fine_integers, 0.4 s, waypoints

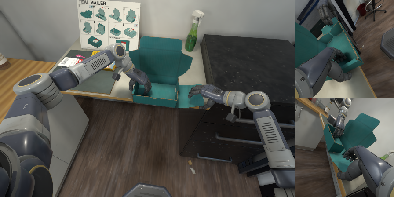R 534 -164 942, 22 34 -91, 51 76 41, 56, tips 16 10 124, 21 81 125, 4 81 125, -12 81 122, -27 83 111. L 576 123 921, 0 11 -99, -3 99 11, 52, tips 15 -13 124, 21 -80 126, 5 -81 125, -12 -81 121, -28 -83 109. Base. Head 8 52. Camera 105 9 1475, 61 9 -79, 14 -99 0
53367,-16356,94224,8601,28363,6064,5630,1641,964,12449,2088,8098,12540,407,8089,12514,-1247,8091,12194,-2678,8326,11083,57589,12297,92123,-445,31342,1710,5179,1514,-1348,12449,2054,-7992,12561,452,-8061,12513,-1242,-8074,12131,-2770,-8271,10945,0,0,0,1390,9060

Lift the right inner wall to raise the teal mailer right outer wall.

54443,-13061,99265,5757,29919,4861,3945,1481,1369,12442,2087,7941,12568,408,7975,12537,-1246,7947,12194,-2726,8160,10908,57449,12769,90798,-340,31347,2299,5155,1524,-1404,12461,2248,-8014,12588,352,-8041,12506,-1239,-8080,12126,-2724,-8212,10943,2,-6,1,1373,9060
